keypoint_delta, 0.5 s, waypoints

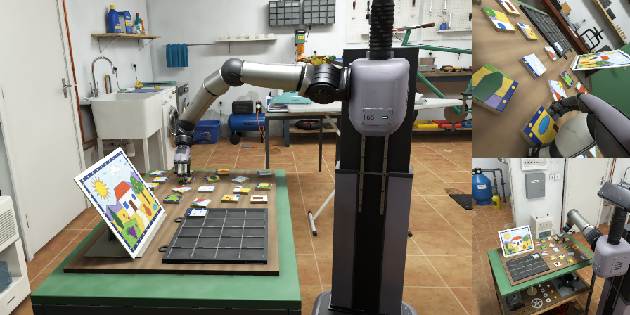R -193 441 1322, 0 100 0, -13 0 -99, 46, tips 13 9 105, 20 68 106, 5 68 105, -8 34 53. Base. Camera 1266, -1 27 96, 100 4 0

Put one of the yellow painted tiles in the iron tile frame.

R504484495498500485502500515t501511499i500494499m500494499r500500497 B500500500
